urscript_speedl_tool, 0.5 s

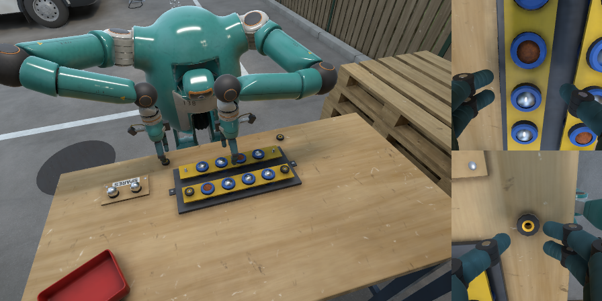R -250 590 600, 0 100 0, -22 0 97, 33, tips 0 -26 145, 12 24 146, -12 25 147. L -14 562 570, 0 100 1, 24 1 -97, 67, tips 0 43 145, 12 -42 147, -12 -42 146. Base. Camera 1493, -4 70 71, 100 5 0

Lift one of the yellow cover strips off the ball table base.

speedl(in_tool([0.000, 0.000, 0.000, 0.00, 0.00, 0.00]), a=5) # right
rq_move(188) # right
set_thumb([0.000, 0.000, 0.000]) # right
set_index([0.000, 0.000, 0.000]) # right
set_middle([0.000, 0.000, 0.000]) # right
speedl(in_tool([-0.002, 0.002, 0.071, 0.02, 0.00, 0.00]), a=5) # left
rq_move(117) # left
set_thumb([0.000, 0.000, 0.000]) # left
set_index([0.000, 0.000, 0.000]) # left
set_middle([0.000, 0.000, 0.000]) # left
set_base([0.000, 0.000, 0.000])
